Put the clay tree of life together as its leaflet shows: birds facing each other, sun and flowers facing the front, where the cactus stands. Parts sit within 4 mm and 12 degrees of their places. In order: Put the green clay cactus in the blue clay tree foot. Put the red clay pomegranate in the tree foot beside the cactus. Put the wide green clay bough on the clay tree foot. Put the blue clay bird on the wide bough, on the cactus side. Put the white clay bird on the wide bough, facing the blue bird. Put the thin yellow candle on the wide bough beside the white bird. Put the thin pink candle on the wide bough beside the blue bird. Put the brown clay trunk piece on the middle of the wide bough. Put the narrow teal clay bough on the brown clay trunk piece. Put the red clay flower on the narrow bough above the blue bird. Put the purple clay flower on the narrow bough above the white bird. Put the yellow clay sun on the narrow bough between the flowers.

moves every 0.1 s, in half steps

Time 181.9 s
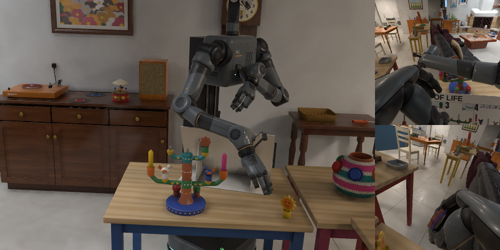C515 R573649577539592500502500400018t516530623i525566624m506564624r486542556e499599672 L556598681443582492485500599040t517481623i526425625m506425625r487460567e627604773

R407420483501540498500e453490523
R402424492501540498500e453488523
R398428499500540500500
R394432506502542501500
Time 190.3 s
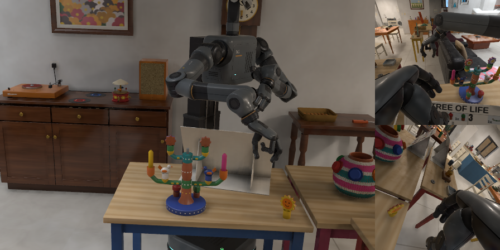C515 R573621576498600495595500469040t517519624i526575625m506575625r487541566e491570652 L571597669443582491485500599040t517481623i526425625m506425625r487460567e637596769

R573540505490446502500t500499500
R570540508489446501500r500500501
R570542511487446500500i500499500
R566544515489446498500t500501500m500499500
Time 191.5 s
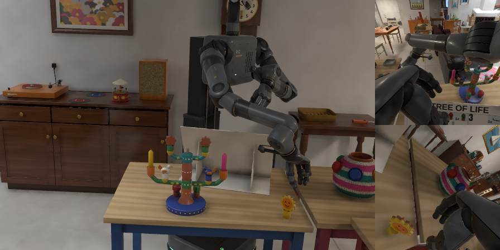C515 R607650587518597482571499571036t517521624i526572625m506573625r487541567e536578646 L571597669443582491485500599040t517481623i526425625m506425625r487460567e637596769

hold
hold
hold
R495514503
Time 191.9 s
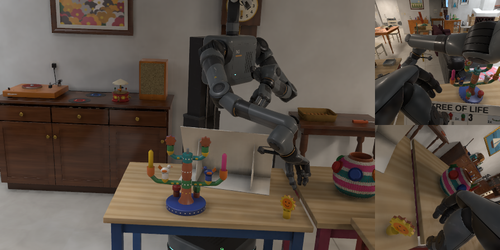C515 R607650587519597482570500571037t517520624i526573625m506573625r487541567e537578646 L571597669443582491485500599040t517481623i526425625m506425625r487460567e637596769

R489530506t500501500i500499500
R484546510500502500500m500499500
R482550511t500503500i500497500m500497500
R484550513t500504500i500498500m500498500r500500499
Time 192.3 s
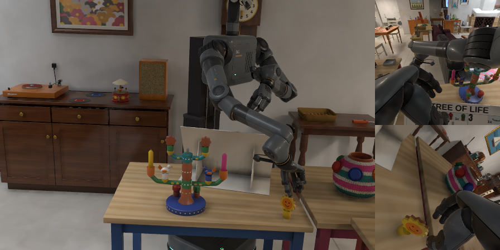C515 R603660590519597482571500571033t517522624i526571625m506572625r487541567e537581648 L571597669443582491485500599040t517481623i526425625m506425625r487460567e637596769

R487542512t501511498i500495499m500495499r500500497
R490536512t500503500i500497500m500497500r500499500
R489530509t501508498i500495499m500495499r500500499
R492516506t499497501i500500501m500499501r500500501
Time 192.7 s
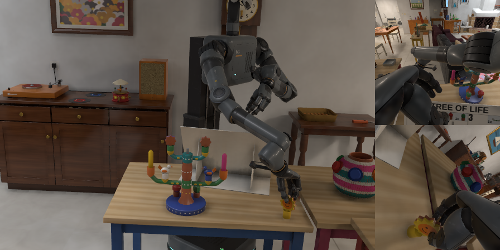C515 R601667592519597482571500571022t517529623i525567624m506567624r487540566e538583650 L571597669443582491485500599040t517481623i526425625m506425625r487460567e637596769

R497506503t500504499i500498499m500498499
Rt499496501i500501500m500501500r500500501
Rm500501500
Rt500499501i500499501m500499501
Rt500504501i500497501m500496501
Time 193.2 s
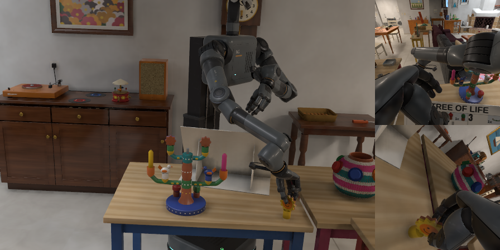C515 R601668592519597482571500571025t517527623i525567624m506568624r487540567e538584650 L571597669443582491485500599040t517481623i526425625m506425625r487460567e637596769

hold
Rt500505500i499494500m500495500
Rt500506500i499494500m500494500
Rt500506500i499494500m500494500
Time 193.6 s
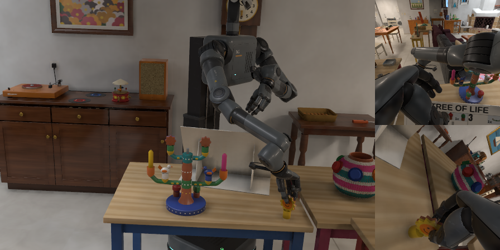C515 R601668592519597482571500571013t517533624i525561625m506562625r487540567e538584650 L571597669443582491485500599040t517481623i526425625m506425625r487460567e637596769

Rt500505500i499494500m500494500
Rt500502499i500498499m500498499
Rt502515494i499492497m500493496r500500499
Rt504528488i499487494m500488493r500500497
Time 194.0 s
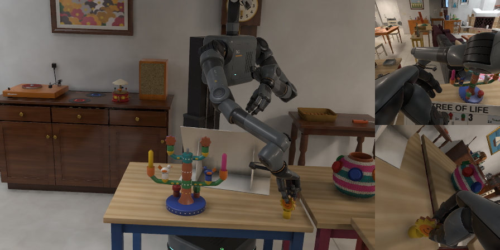C515 R601668592518597482571500571008t517534624i525559625m506559625r487540566e538584650 L571597669443582491485500599040t517481623i526425625m506425625r487460567e637596769

Rt505535482i499483492m500484491
Rt504534484r500500497
Ri499482493r500500497
hold
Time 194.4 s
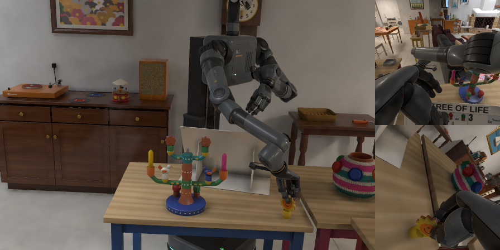C515 R601668592518597482571500571006t516536623i525559624m506558624r487540563e538584650 L571597669443582491485500599040t517481623i526425625m506425625r487460567e637596769

Rr500500497
R500496500
R500484500r500500497
R497466500500504500500
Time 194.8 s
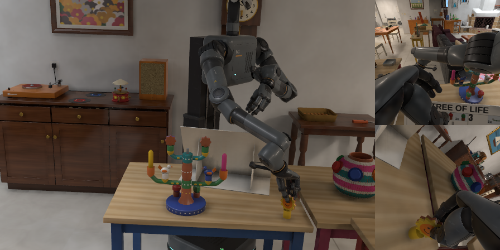C515 R601667592518597482571500571006t516536623i525559625m506558624r487540560e536584650 L571597669443582491485500599040t517481623i526425625m506425625r487460567e637596769

R491438498500516500500e422500496
R484416497500528500500r500501498
R471402494500540500500
R460400492500550500500
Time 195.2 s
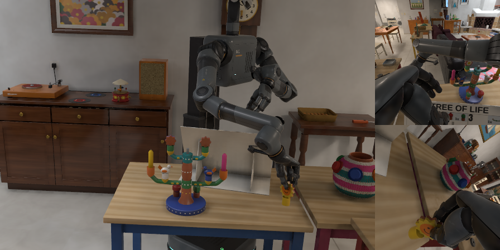C515 R597651591514597478583501555006t516536623i525559625m506558624r487541557e517583650 L571597669443582491485500599040t517481623i526425625m506425625r487460567e637596770

R450400491501554498500t505532484i499482492r500502499
R443404490501554498500
R434410488501552498500
R428412488501552498500
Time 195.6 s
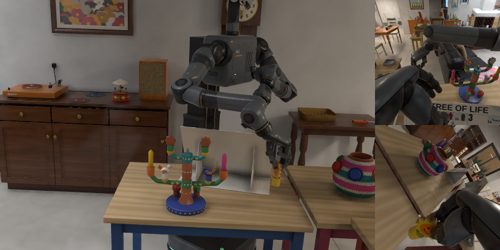C515 R584630588504597474598500519006t516536623i525558625m506558624r486543556e495575653 L571597669443582491485500599040t517481623i526425625m506425625r487460567e637596770

R426416491501554498500
R424420493500554500500
R420424494500554500500
R416426496503554500500
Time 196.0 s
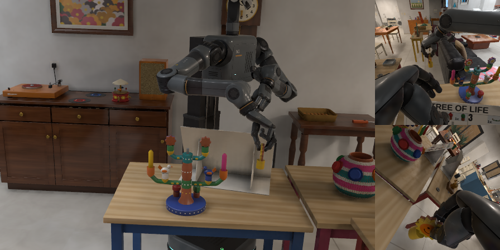C515 R568612586495596474598500479006t516536623i525559625m506558624r486543556e479567660 L571597669443582491485500599040t517481623i526425625m506425625r487460567e637596770

R411430499503554500500
R406436501502554501500
R404442504502556501500
R401448510502556501500
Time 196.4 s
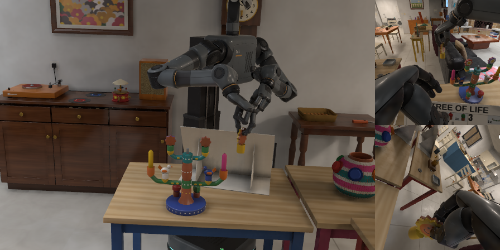C515 R548598587486597479582499443006t516536623i525559625m506558624r486543556e469565669 L571597669443582491485500599040t517481623i526425625m506425625r487460567e637596770

R398454517502556501500
R394462525502554501500
R393476532502554501500
R395492542502556501500
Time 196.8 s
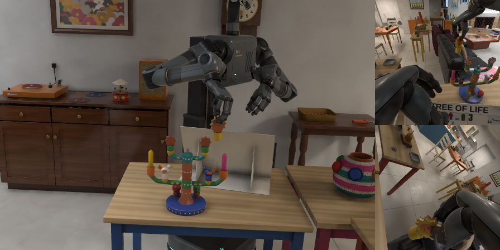C515 R526590592479597486553499415006t516536623i525559625m506558624r486543556e463569681 L571597669443582491485500599040t517481623i526425625m506425625r487460567e637596770

R400510551503556503500
R411528558503556503500
R429546558502552501500
R447558552503546500500
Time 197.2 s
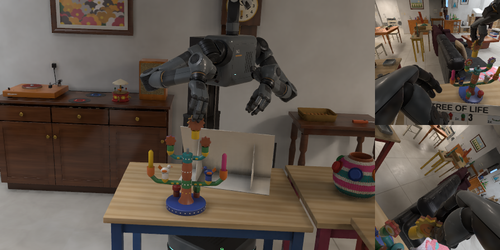C515 R507594604475597495516499401006t516536623i525559625m506558624r486543556e460573697 L571597669443582491485500599040t517481623i526425625m506425625r487460567e637596770

R470556535504534501500
R486544519503522503500
R495524506502512501500
hold
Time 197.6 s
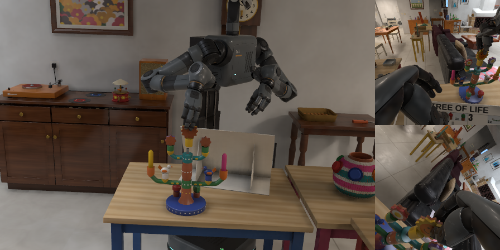C515 R503603609474597500497500400006t516536623i525559625m506558624r486543556e460576702 L571597669443582491485500599040t517481623i526425625m506425625r487460567e637596770

hold
hold
hold
hold
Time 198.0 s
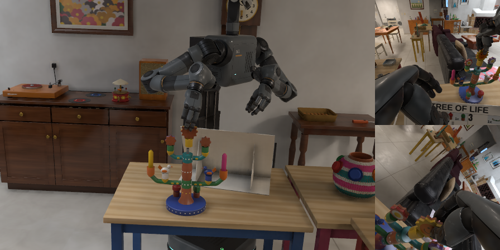C515 R503603609474597501497500400006t516536623i525559625m506558624r486543556e460576702 L571597669443582491485500599040t517481623i526425625m506425625r487460567e637596770

R499504502497498500500
R496508502496496499500
R495508503
R497508503497498500500
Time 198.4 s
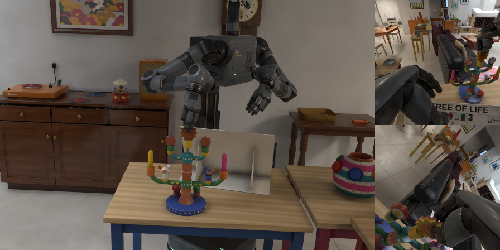C515 R502604610475597498499498400006t516536623i525559625m506558624r486543556e460577704 L571597669443582491485500599040t517481623i526425625m506425625r487460567e637596770

R499510502
R500510500e495498509
R499510502e496496505
R499510502
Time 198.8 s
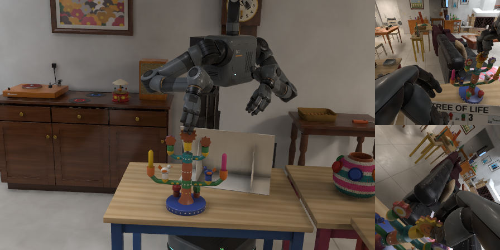C515 R502607610474597497500497400006t516536623i525559625m506558624r486543556e459576706 L571598669443582491485500599040t517481623i526425625m506425625r487460567e637596770

R500510500
R502510501
R502510501
R500510500
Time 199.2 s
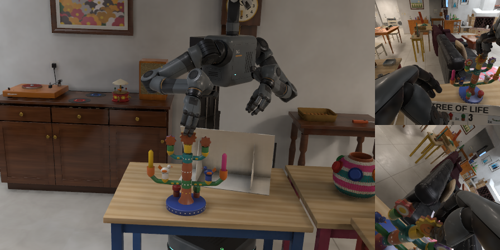C515 R502609610474597497500497400006t516536623i525559625m506558624r486543556e460577706 L571597669443582491485500599040t517481623i526425625m506425625r487460567e637596769

R500510500
R499508502
R499506502
Rt506532484i498481491m500485492
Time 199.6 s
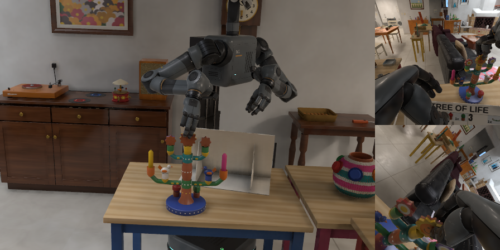C515 R502610610474597497500497400006t516537623i525559625m506558624r486543556e460577706 L571597669443582491485500599040t517481623i526425625m506425625r487460567e637596769

hold
R500502500
R500500500
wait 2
R500500500
Rt505528488i499484494m500487494
Rt502512496i499493498m500494498
Rt500499500i500501500m500501500
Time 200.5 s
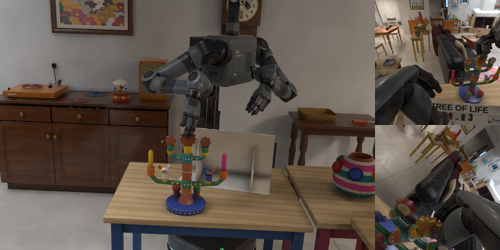C515 R502610610474597497500497400006t517536623i525559625m506559625r486543556e460577706 L571597669443582491485500599040t517481623i526425625m506425625r487460567e637596770

Rt500499500
Rt500499500i500502500m500502500
Rt500499500i500502500m500502500
Rt500496500i500504500m500504500
Rt500492500i501506500m500506500r500499505
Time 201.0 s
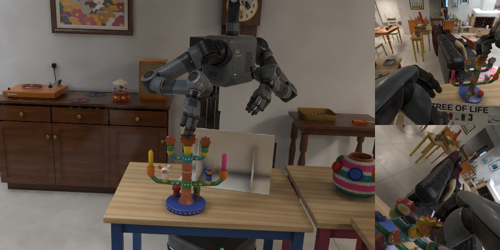C515 R502610610474597497500497400013t517533624i525562625m506562625r486543556e460577706 L571597669443582491485500599040t517481623i526425625m506425625r487460567e637596770

Rt500494500i500504500m500504500
Rr500499505
Rr500499505
Rr500499505
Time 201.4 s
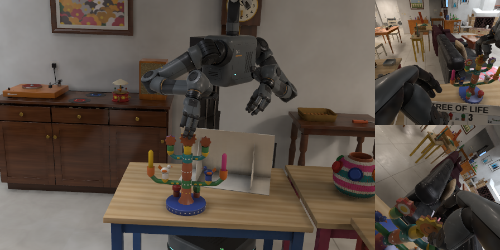C515 R502610610474597497500497400022t517527623i525566625m506566625r487542562e460577706 L571597669443582491485500599040t517481623i526425625m506425625r487460567e637596769

Rr500499504
Rr500499503
hold
hold
R504488501
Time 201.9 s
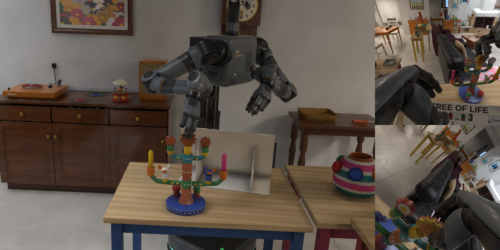C515 R502610610474597497500497400023t517527624i525566625m506566625r487540567e460577706 L571597669443582491485500599040t517481623i526425625m506425625r487460567e637596769

R507472501
R513446500500500497500
R511424499501500493500t500499500i500501500m500502500
R472424489501498480500t500498500i500502500
